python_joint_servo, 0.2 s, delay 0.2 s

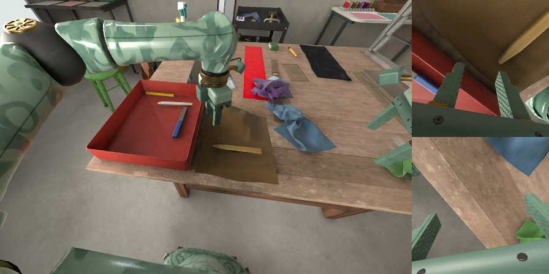R joints 109 73 -77 113 145 -132 20, 467 -371 158, -1 0 -100, 94 -34 -1, 110. L joints 115 16 -94 89 132 -107 47, 541 34 117, 1 0 -100, -86 -51 -1, 42. Torso joints 184. Base. Head 8 52. Camera 213 10 428, 61 9 -79, 14 -99 0
right.servo_j([1.896, 1.265, -1.340, 1.964, 2.538, -2.306, 0.341])
right.gripper.move(0.110)
left.servo_j([2.013, 0.281, -1.644, 1.551, 2.312, -1.867, 0.822])
left.gripper.move(0.042)
torso.move(0.184)
base.move(0.000, 0.000, 0.000)
head.move(0.139, 0.906)

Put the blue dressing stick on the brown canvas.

left.servo_j([2.055, 0.384, -1.697, 1.551, 2.335, -1.841, 0.985])
left.gripper.move(0.047)
